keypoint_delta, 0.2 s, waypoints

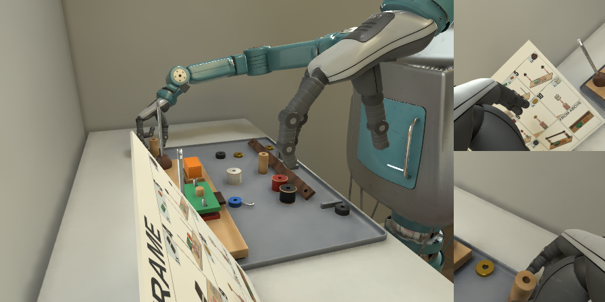R -221 340 919, 14 91 -38, -94 0 -35, 22, tips 15 21 124, 15 71 125, 6 44 73. L 117 128 336, 0 100 0, 96 0 28, 96, tips 15 12 123, 21 -106 124, 4 -106 125. Base. Camera 384, 0 37 93, 100 1 0

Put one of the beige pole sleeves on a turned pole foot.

R500500500496500498504500501t500503500i500496500m500500500 L500500500 B500500500
